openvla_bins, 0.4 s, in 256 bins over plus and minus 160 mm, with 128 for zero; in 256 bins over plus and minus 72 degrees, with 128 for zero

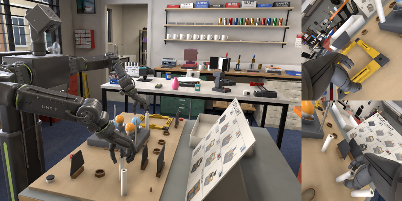R -97 196 757, -3 97 26, 96 -4 28, 30, tips 13 18 104, 20 60 105, 5 60 105, -8 34 56, -18 33 50. L -62 76 1334, -3 97 26, -97 -9 25, 50, tips 12 -8 104, 20 -70 105, 5 -70 105, -8 -34 56, -18 -32 50. Base. Camera 476, 3 -97 -26

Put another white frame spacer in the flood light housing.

128 128 128 128 128 128 76 128 131 128 128 126 128 128 125 128 128 128 128 128 128 128 128 128 128 128 128 128 157 128 128 128 128 128 128 128 128 128 128 128 128 128 128 128 128 128 128
